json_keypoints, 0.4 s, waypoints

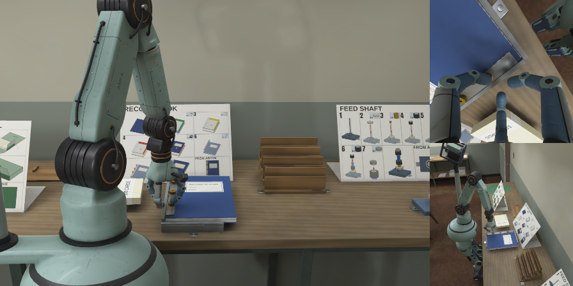R 254 -137 62, 1 -1 -100, -31 95 -2, 29, tips 0 -28 135, 18 10 132, -18 10 133. Base. Camera -914 -233 683, 94 -5 -34, -5 -100 1
{"arm": {"points": [253.1, -135.9, 181.9, 261.9, -160.9, 62.3, 246.8, -114.1, 61.5], "thumb": [0.0, -27.6, 135.4], "index": [17.6, 9.6, 131.9], "middle": [-17.6, 10.0, 132.6]}, "base": [0.0, 0.0, 0.000]}

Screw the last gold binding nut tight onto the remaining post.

{"arm": {"points": [266.9, -158.0, 170.6, 274.6, -180.4, 50.7, 260.2, -136.0, 50.5], "thumb": [0.0, -22.9, 135.6], "index": [17.7, 9.7, 131.9], "middle": [-17.8, 10.2, 132.8]}, "base": [0.3, 0.1, 0.000]}
